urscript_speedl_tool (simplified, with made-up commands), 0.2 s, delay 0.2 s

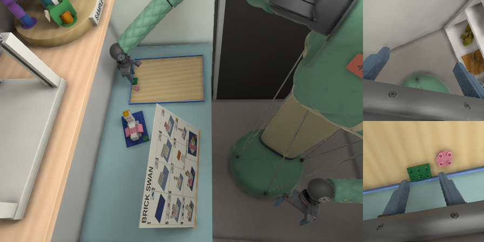R -399 982 740, 1 100 0, -1 0 -100, 51. L 373 1059 0, -32 86 -39, -78 0 63, 110. Base. Camera 1049, -10 91 41, 99 11 0

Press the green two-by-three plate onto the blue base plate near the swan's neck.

right: speedl(in_tool([0.001, -0.003, 0.006, 0.00, 0.00, 0.00]), a=5)
right: rq_move(136)
left: speedl(in_tool([0.000, 0.000, 0.000, 0.00, 0.00, 0.00]), a=5)
left: rq_move(0)
set_base([0.000, 0.000, 0.00])
